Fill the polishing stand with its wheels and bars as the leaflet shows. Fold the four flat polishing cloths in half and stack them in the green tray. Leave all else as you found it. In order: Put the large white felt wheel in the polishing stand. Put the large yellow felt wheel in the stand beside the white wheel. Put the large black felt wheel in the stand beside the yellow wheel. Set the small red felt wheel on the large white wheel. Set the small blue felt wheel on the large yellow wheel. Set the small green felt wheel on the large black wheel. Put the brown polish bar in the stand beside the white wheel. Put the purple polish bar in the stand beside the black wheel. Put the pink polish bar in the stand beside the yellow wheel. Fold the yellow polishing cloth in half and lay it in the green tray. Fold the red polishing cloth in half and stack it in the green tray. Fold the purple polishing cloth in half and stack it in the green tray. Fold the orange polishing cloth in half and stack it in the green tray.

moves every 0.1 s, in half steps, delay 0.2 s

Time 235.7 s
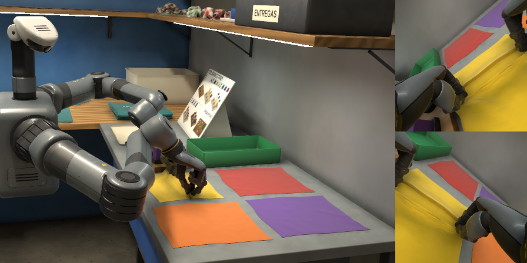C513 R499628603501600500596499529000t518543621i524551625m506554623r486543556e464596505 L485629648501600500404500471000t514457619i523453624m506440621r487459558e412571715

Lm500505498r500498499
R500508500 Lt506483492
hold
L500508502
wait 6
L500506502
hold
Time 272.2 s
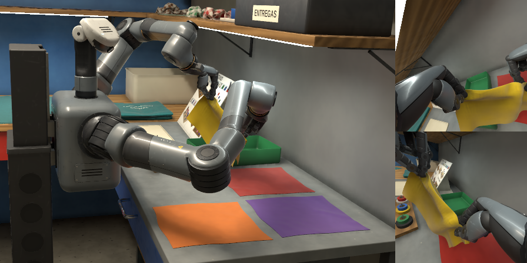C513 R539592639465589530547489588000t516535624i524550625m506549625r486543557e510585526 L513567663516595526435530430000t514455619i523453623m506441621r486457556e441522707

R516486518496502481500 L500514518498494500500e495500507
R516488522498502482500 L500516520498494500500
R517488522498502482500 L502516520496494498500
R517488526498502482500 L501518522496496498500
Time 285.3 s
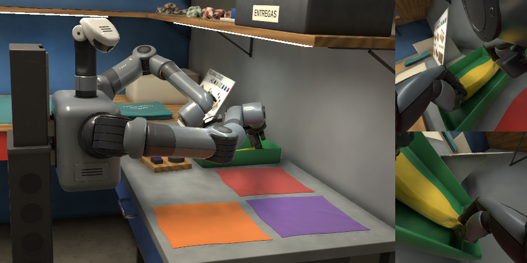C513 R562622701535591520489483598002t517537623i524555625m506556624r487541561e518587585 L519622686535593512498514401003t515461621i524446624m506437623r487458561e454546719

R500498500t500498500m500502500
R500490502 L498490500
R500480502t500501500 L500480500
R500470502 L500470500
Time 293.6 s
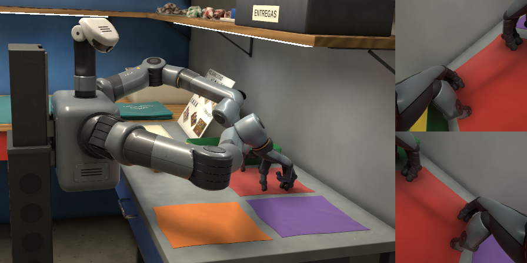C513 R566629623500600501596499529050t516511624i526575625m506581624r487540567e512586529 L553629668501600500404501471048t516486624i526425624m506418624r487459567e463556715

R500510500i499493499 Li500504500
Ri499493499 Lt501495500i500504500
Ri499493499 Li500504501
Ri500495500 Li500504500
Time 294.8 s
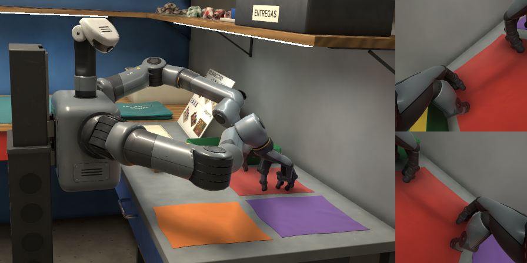C513 R566629623500600501596499529044t516511624i525560625m506582624r487540567e512586529 L553629668501600500404501471036t517477624i525432625m506417624r487459567e463556715

Ri499494500 Lt500495500
Ri499493499
Rt500509500i500495498m500497500r500500499 Lt501493498i500504499m500503500r500500499
Rt501523497i499489495m500490498r500500497 L502506502t502481494i499511497m500510498r500500497
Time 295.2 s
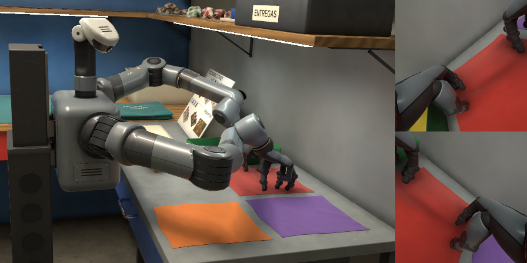C513 R566629623501600501596499529042t517511624i524556626m506583625r487540567e512586529 L553629668500600500404500471034t516475624i525432625m506417624r487459567e463556715

Rt502534492i499484492m500484496 Lt504469489i499516495m500516497
R502510498t503536490i499486493m500484496r500500497 L502506502t503472489i499514496m500516497r500500497
Rt503527491i499488496m500487497r500500497 L502506500i499510497m500511498r500500497
Ri499489497m500492499r500500497 L500504500t502484493i499511497m500507499r500500497
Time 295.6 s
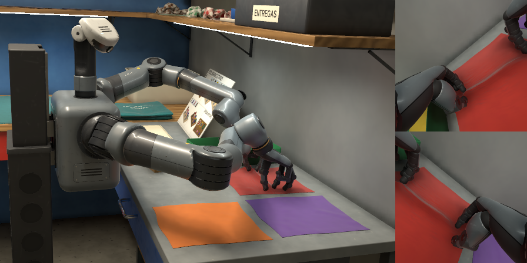C513 R565629623500600501596500529019t517525623i523546621m506574623r487540565e512586529 L553629668500600500404500471010t518459620i525442622m506425623r487459565e463556715

Rt503518494m500494499r500500497 Lt503483492i499513496m500504499r500500497
R502506500t504520492i499488494m500494499r500500497 Lt503483492i499514496m500504499r500500497
R502508500t504522492m500494499 L502508500t503481491i499515495m500504499
Rt505523491m500494499r500501497 Li499516495r500499497
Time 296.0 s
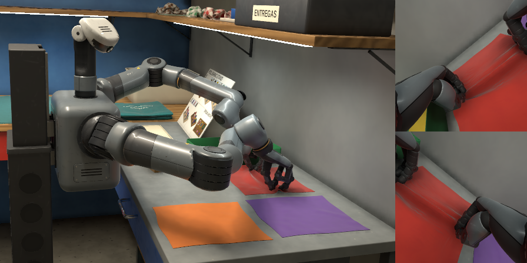C513 R566630623500600501596499529000t516535620i523543622m506561620r487540561e512586529 L553629668500600500404500471000t517455619i525442623m506436621r487459561e463556715

Rt505523491m500495499 Lt504480491i499516494m500503500
R504510498t505524491m500496499 Lt504480491i499517494r500499498
Rm500497499r500501499 Lt504479490i499518493m500503499r500499499
Rt506524490m500497499 L502508502t504478489m500503499r500499499
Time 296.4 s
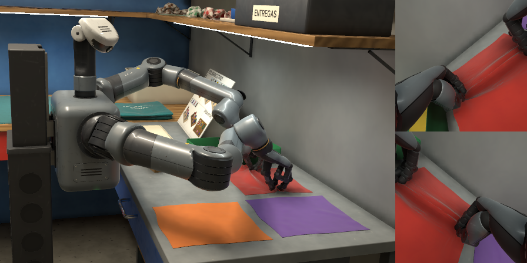C513 R565630623500600501596499530000t515537621i523544622m506555620r487541558e512586529 L553629668501600500404501471000t516454620i524443624m506440620r487458558e463556715

Rr500501499 Li498519493m500503499
hold
R504508497t506524489m500497499 L502508500t505484492i499515494m500504499
hold
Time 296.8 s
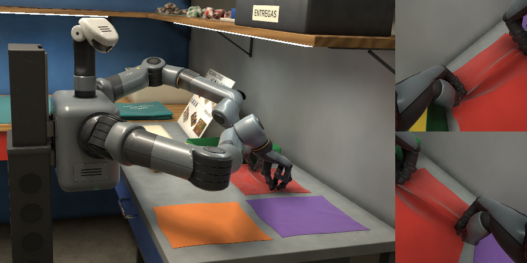C513 R565629623500600501596499530000t514538621i523544623m506553619r487542557e512586529 L553629668501600500404501471000t515448618i524447624m506441620r486457557e463556715

Li499515494
Lt506483491m500505498
Lt506482491i499515493
Li499516493
L500508500m500506498
hold
Lt507481490
Li499517493
hold
Lm500507497
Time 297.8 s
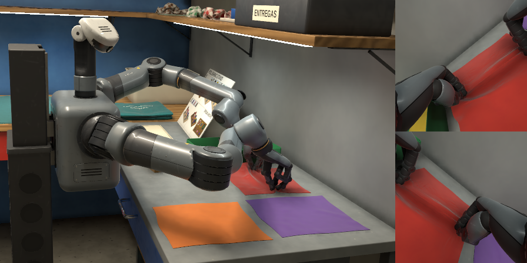C513 R565629623500600501596499530000t514539621i523544623m506553620r486542556e512586529 L553629668501600500404501471000t514448619i524448624m506441621r486457557e463556715

Lt507480489
Li499517492
hold
R504504498498502502500 L502504500
R504498500 L502500498
R504490500m500497499 L500492496
R500482502 L500482496
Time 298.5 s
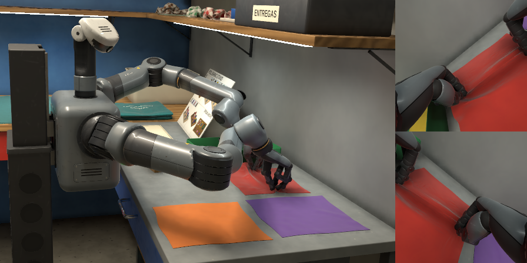C513 R565629623500600500596500529000t514539621i523544623m506553620r486542556e512586529 L553629668500600500404500471000t514449619i524449625m506441621r486457557e463556715

R498474502 L500474498
R498470504 L500472498
R500466504 L500470498
R500474502500500498500 L500474498
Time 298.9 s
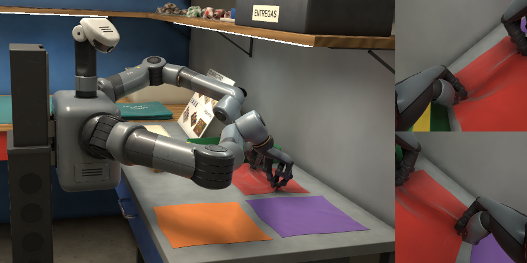C513 R566626623499600500596501529000t514540621i523545623m506553620r486542556e512585530 L553626667500600500404500471000t514449619i524449625m506441621r486457557e462555715

R500486500 L500486500i499516492
L500496500
hold
R500500500 Lt506484492i499514494m500505499r500499498
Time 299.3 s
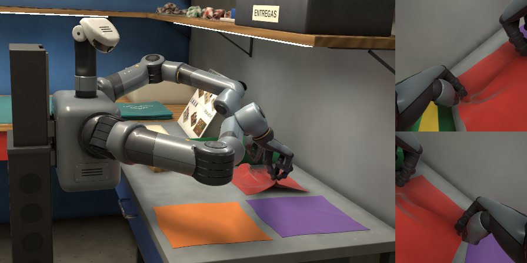C513 R566621623501600500596500529000t514540621i523545623m506553620r486542556e513583530 L553621667500600500404500471000t514449619i524449625m506441621r486457557e462553715

Lt504491495i499509496m500501500
Lt503499499i500505499m500497502r500499498
L494500499t502507501i500501500m500493502r500499498
L486502496r500500501
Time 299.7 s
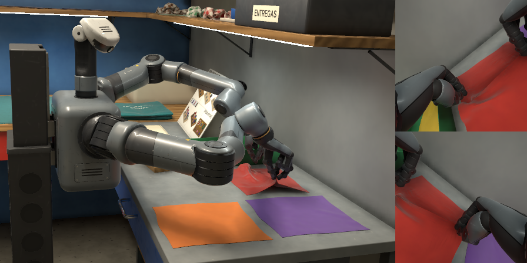C513 R566621624501600500596499529000t514540621i523545623m506553620r486542556e513583530 L553621667500600500404500471000t514449620i524448625m506440622r486456555e462553715

L477502493m500496501r500501503
L467502490t502502500i500499500r500502505
L461504489t501508502i500496502m500500501r501503511
L461508489t501506502m500503501
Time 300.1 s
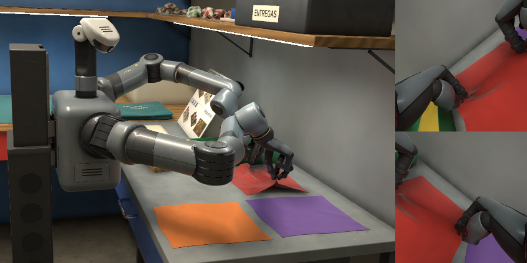C513 R566621624500600500596500529000t514540621i523545623m506553620r486542556e513583530 L550621666500600500404500471000t513456620i524451624m506434624r486457556e460552716

L467518490m500504500
L477530493t501502501m500505500
L488532497t501500500i500500501m500505499
L494524499i500502499m500505500
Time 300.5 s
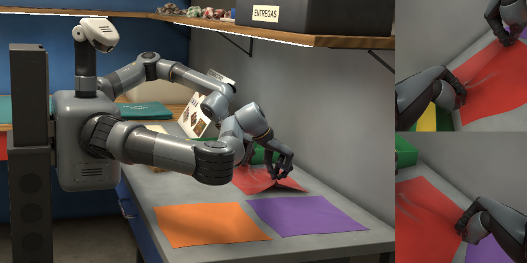C513 R566621624501600500596499529000t514540621i523545623m506553620r486542556e513583530 L543623664500600500404500471004t514462622i524447625m506436625r487460566e458551718

L498514500t501503500i500505498m500505500
Lm500504500
Lt501504501i500501500m500505500
L500500500t501503501m500505500
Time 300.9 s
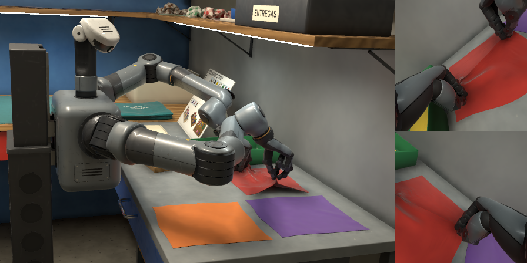C513 R566621624501600500596499529000t514540621i523545623m506553620r486542556e513583530 L541629664500600500404500471000t515464623i524452624m506442625r487460566e458553718

Lt502501501i500499501m500505500
Lm500505500
Lt501500500m500505500
Lt501488496i500505498m500504497r500500499
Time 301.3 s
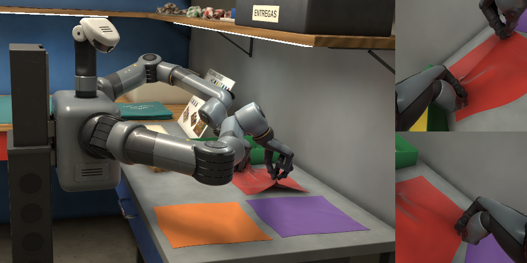C513 R566621624501600500596499529000t514540621i523545623m506553620r486542556e513583530 L541629664500600500404500471000t516467624i523453624m506448625r487460566e458553718

L500502500t503476491i499511495m500509494r500500497
Lt504468486i499512493m500512491
L500504500t503477491i499509495m500507496r500500497
L496504500t502487495i500505497m500502498r500500497
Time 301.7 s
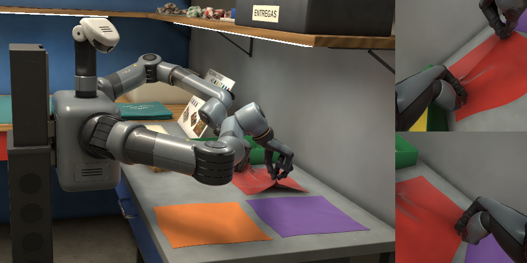C513 R566621624501600500596499529000t514540621i523545623m506553620r486542556e513583530 L541629664500600500404500471000t516462622i523453624m506454622r487460565e458553718

L488504497t502490496i499508497m500502499r500500497
L483504494t504478490i499516493m500508495r500500497
L479504493t504475488i498519492m500510494r500500497
L477504493m500510494
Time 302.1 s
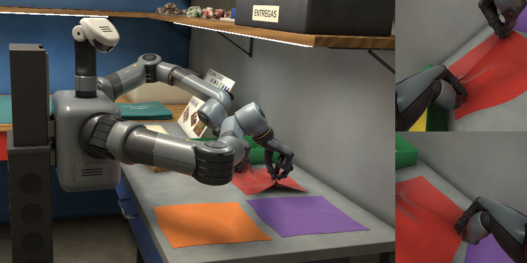C513 R566621624501600500596499529000t514540621i523545623m506553620r486542556e513583530 L540629663500600500404500471000t516459622i524450624m506453622r487460562e458553718

L476504495r500499498
L478502495t505475487m500510494r500499498
L479502493
L483504494r500499499
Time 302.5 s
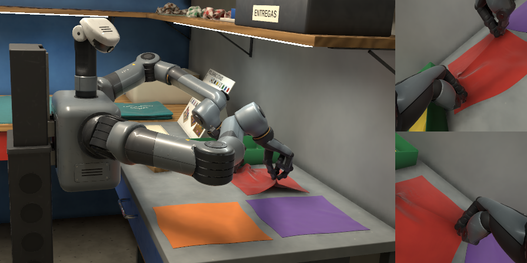C513 R566621624501600500596500529000t514540621i523545623m506553620r486542556e513583530 L536629662501600500404500471000t516459622i524452624m506454622r487459558e457552719

Lt505475488r500499499
Lr500498499
Lm500510494
hold
L500498500t504478490i499513494m500507496r500500501
L500494500t502497499i500497500m500491502r500502504
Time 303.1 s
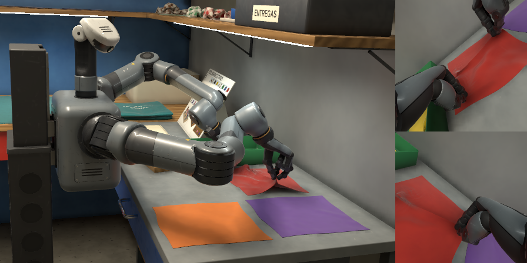C513 R566621624501600500596499529000t514540621i523545623m506553620r486542556e513583530 L533629661500600500404500471000t516459622i524452624m506455622r486457556e456552720

L500486500t501519502i502474503m500475504r500504507
L502476502t501529503i503471501m500465503r500502507
L506472503500500502500t500530502i503473500m500472501r500501506
L514474504i502484498m500483499r500500504
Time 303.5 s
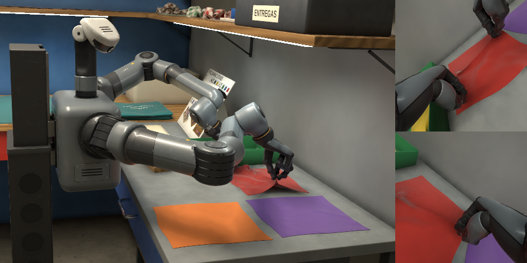C513 R566621624500600500596500529000t514540621i523545623m506553620r486542556e513583530 L533627661500600500404500471009t517465623i525439626m506440625r487460561e456551720

L521482507r500500503
L525488507
L527494507
L529496508
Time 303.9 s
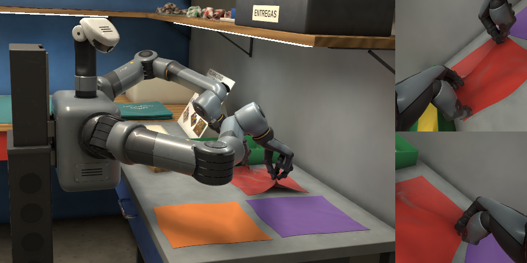C513 R566621624501600500596499529000t514540621i523545623m506553620r486542556e513583530 L537622662499600500404499471055t517489624i527417625m506417625r487460566e455550720

L529496510
L527496509
L527496507
L529498508
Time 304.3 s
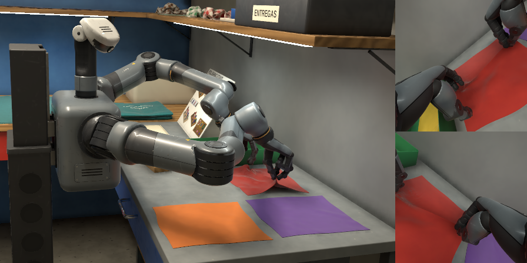C513 R566621624501600500596499529000t514540621i523545623m506553620r486542556e513583530 L543621664499600500404499471057t517490624i527417625m506417624r487460567e457551718

L529502508
L527506509
L525510509
L521514507
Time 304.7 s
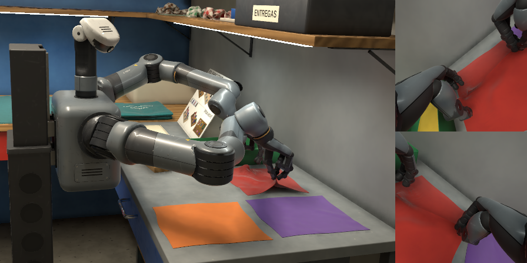C513 R566621624501600500596499529000t514540621i523545623m506553620r486542556e513583530 L549621666499600500404499471057t517490624i527417625m506417624r487460567e460553717

L518520504
L510522503
L504522500
L500516500
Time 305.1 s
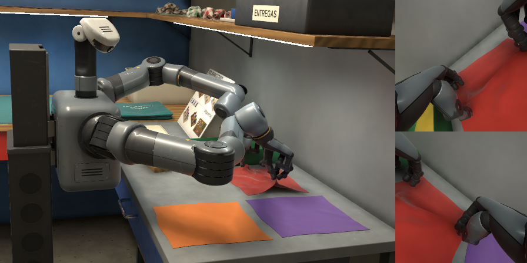C513 R566621624501600500596499529000t514540621i523545623m506553620r486542556e513583530 L553625667499600500404499471057t517490624i527417625m506417624r487460567e462555715

L500508500
hold
L500500500
hold
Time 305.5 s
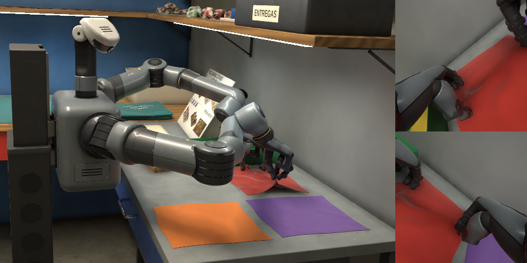C513 R566621624501600500596499529000t514540621i523545623m506553620r486542556e513583530 L554628667499600500404499471057t517490624i527417625m506417624r487460567e463557715

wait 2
L500504498
L500506496
L500506496
L500506496
hold
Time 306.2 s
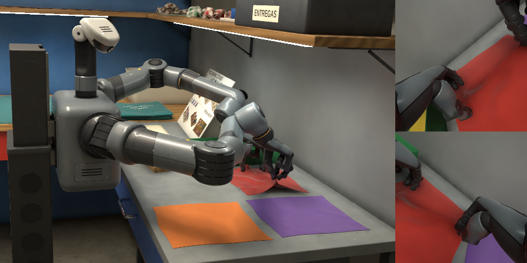C513 R566621624501600500596499529000t514540621i523545623m506553620r486542556e513583530 L554629667499600500404499471057t517490624i527417625m506417624r487460567e464557715

L500506498
L500508498
hold
Lt500499500m500499501
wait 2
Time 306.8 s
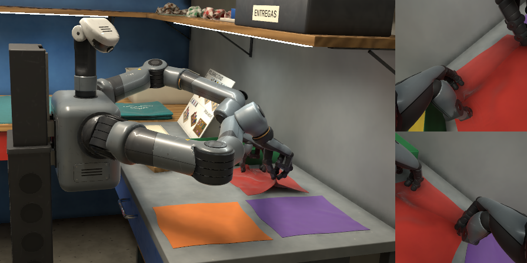C513 R566621624501600500596499529000t514540621i523545623m506553620r486542556e513583530 L554629667500600500404500470057t517490624i527417625m506417624r487460567e464557715

Lt500495500i500505500m500504501
hold
Lm500505500
Lt500496500i500505500m500505500
Lt500496500i500505500m500505500
L498506498m500505500
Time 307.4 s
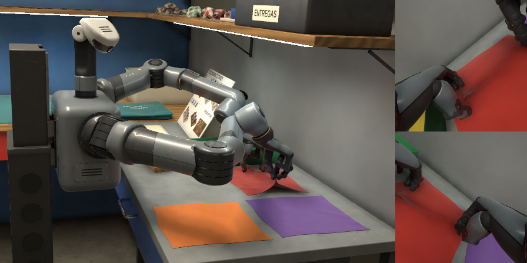C513 R566621624501600500596499529000t514540621i523545623m506553620r486542556e513583530 L554629667500600500404500470050t517487624i526422625m506419624r487460567e464557715

Lt500495500i500505500m500501500
L496508498i500505500
Lt500495500i499505500m500499500
Li499506500
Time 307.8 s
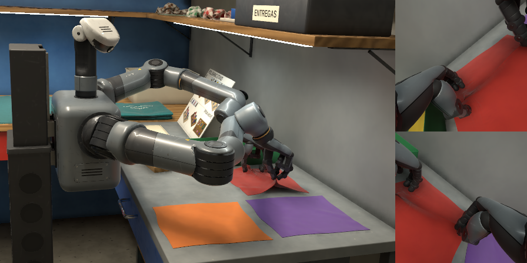C513 R566621624501600500596499529000t514540621i523545623m506553620r486542556e513583530 L554629667500600500404500471045t516485624i526426625m506421625r487460567e464557715

L498508498t500495500i500502500
Lt500495500
Lt500495500i500501499
Lt501494499
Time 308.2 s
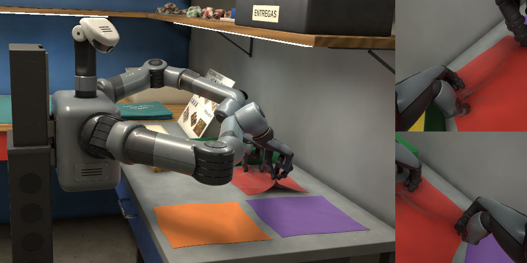C513 R566621624501600500596499529000t514540621i523545623m506553620r486542556e513583530 L554629667500600500404500471041t516481624i526426625m506420625r487460567e464557715

Lt501494499
hold
hold
Lt500496500
hold
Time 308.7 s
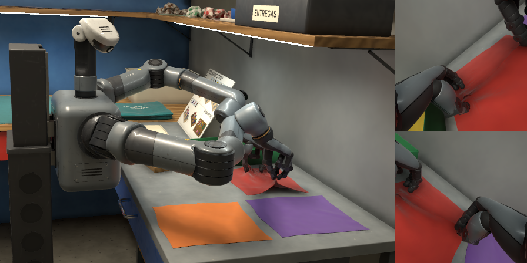C513 R566621624501600500596499529000t514540621i523545623m506553620r486542556e513583530 L554629666500600500404500471037t517477623i526427625m506419624r487460567e464557715

hold
Lt500496500
Lt500495500
hold
Lt500494499
Lt501496499i500501500m500502500
Lt501492498i500503500m500504500r500500498
Lt501490497i500505499m500505499r500500497
hold
Lt501495499r500500497
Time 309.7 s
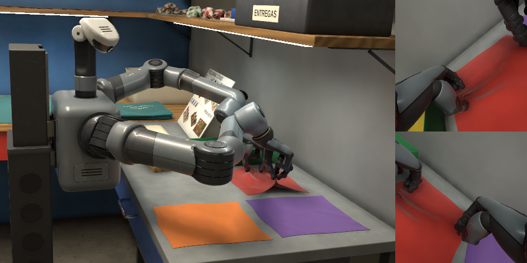C513 R566621623501600500596499529000t514540621i523545623m506553620r486542556e513583530 L554629666499600500404499471033t516473624i526428625m506420624r487460567e464557715

Lr500500497
Lm500502500
Lt500499500i500504500m500502500r500500497
L496508500
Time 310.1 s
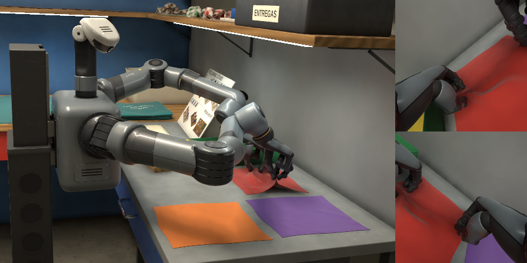C513 R566621623501600500596499529000t514540621i523545623m506553620r486542556e513583530 L554629666500600500404500471022t518465622i526429624m506423624r487460563e464557715

Lt500498500m500502500r500500497
Li500505499r500499497
Lt500498500
Lm500501500
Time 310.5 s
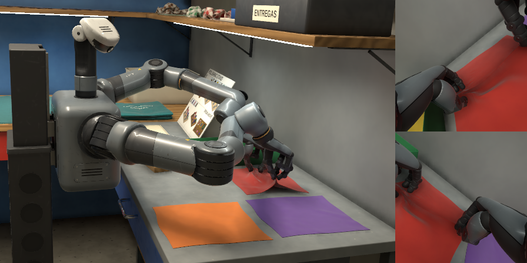C513 R566621623501600500596499529000t514540621i523545623m506553620r486542556e513583530 L554629666500600500404500471021t518464622i526429624m506425624r487460560e464557715

Li500506499r500499499
Lt500499499m500501500
Lm500501500r500499499
Lt500499500
Lm500501500r500499500
hold
L496510500t500499500
Lm500501500
L496508500
Li500506500
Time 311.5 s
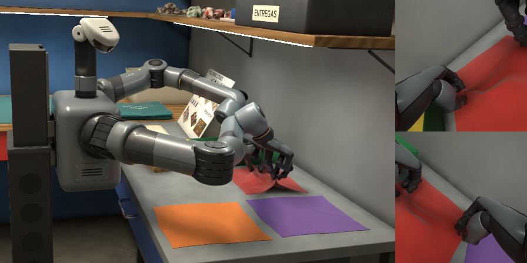C513 R566621624501600500596499529000t514540621i523545623m506553620r486542556e513583530 L554629666500600500404500471016t518462622i526430624m506428623r486457557e464557715

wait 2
Lt500498500i499506499m500501500
hold
Lm500501500
Lt500498500i499507499m500501500
Lm500502500
hold
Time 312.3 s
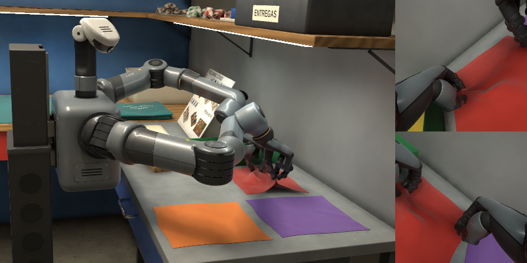C513 R566621624501600500596499529000t514540621i523545623m506553620r486542556e513583530 L555629666501600500404500471012t518459622i525431625m506430623r486457557e464557715

Lt500498499i499508498
Lm500501500
Lm500501500
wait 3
Lt500493498i499509498m500504499r500501501
L494506499t502484493i499514496m500508497
Lt503479490i499516495m500511496
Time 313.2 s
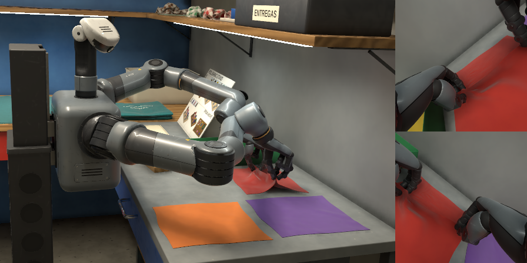C513 R566621624501600500596499529000t514540621i523545623m506553620r486542556e513583530 L554629666500600500404500471008t518457621i525434624m506432623r486457557e464557715

Li499515495
L498504500t503481490m500508497r500499499
Li499516495
Lm500508497
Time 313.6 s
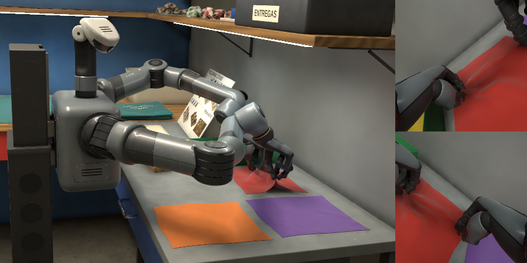C513 R566621624501600500596499529000t514540621i523545623m506553620r486542556e513583530 L554629666500600500404500471000t518453620i525437624m506437622r487458557e464557715

Lt503481490
Lt503480490i499517494
Lm500508497
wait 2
L498500500m500509496
L498494500t503479489
R500500502 L500484498
R500498502 L500476498
R500494502 L500472498
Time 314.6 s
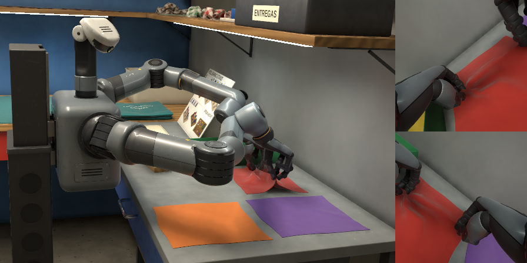C513 R566621624501600500596500529000t514540621i523545623m506553620r486542556e513583530 L554629666499600500404499471000t517453620i525437624m506438622r486457557e464557715

R498490502 L500472500
R498486502 L500472500
R498482500 L500472498500500498500
R500478500 L498470498
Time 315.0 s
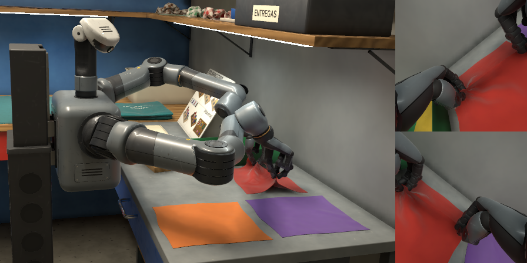C513 R566620624501600500596499529000t514540621i523545623m506553620r486542556e513583530 L554623666499600500404499471000t517453620i525437624m506438622r486457557e463555715

R500476500500500498500 L498468498502500496500
R498472500503500494500 L498468500503500494500i499518494
R498470500503500492500 L498468500503500494500
R498468500501500492500 L498466500503500492500
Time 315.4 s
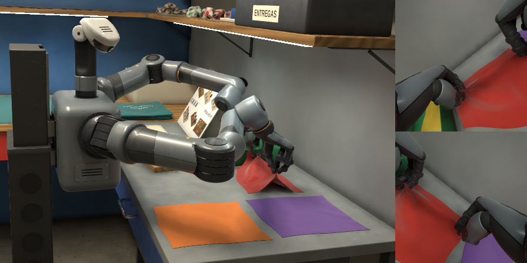C513 R566615624501600500596499529000t514540621i523545623m506553620r486542556e513581531 L554617666501600501404501471000t517453620i525437624m506438622r486457557e462553715

R498468500501500492500 L500464498501500492500
R498468500503498492500 L498466500501500492500
R500466500503498492500 L496466500503500492500
R500464502503498492500 L494464499503498492500
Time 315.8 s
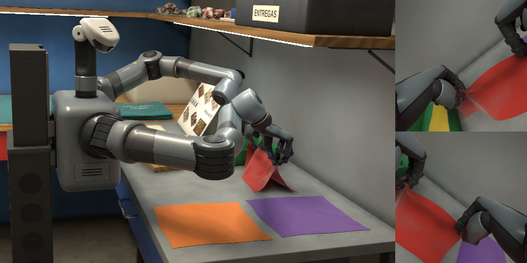C513 R566608624507600502596493529000t514540621i523545623m506553620r486542556e512579530 L554609666506600502405507471000t517453620i525438625m506438622r486457557e460550715

R500464502503496492500 L492464499503496492500
R500464502503496490500 L490464499503494490500
R500464504503494490500 L488464499503494490500
R502464504503494490500e497486496 L486466500503494490500
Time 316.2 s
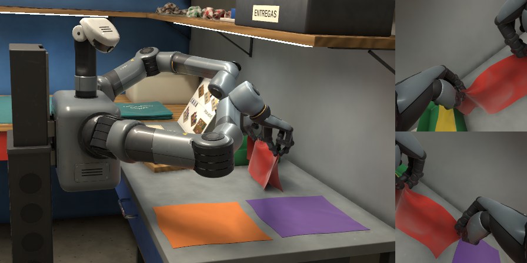C513 R566601625513599504594487531000t514540621i523545623m506553620r486542556e512577529 L553602666512599504406513470000t517453620i525438625m506438622r486457557e457546716

R502468504503494490500e495486491 L486466500503494490500
R502474504503494492500 L488472499503494492500
R502478502503494494500 L492478497503494494500
R502488500 L496490500
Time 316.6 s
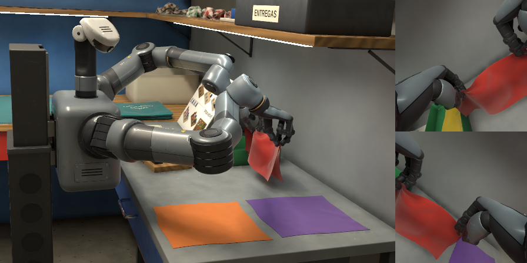C513 R566593625520598507592479534000t514540621i523545623m506553620r486542556e511575528 L551594666520598507408521466000t517453620i525438625m506438622r486457557e454542716

R500496500500500498500
hold
hold
hold
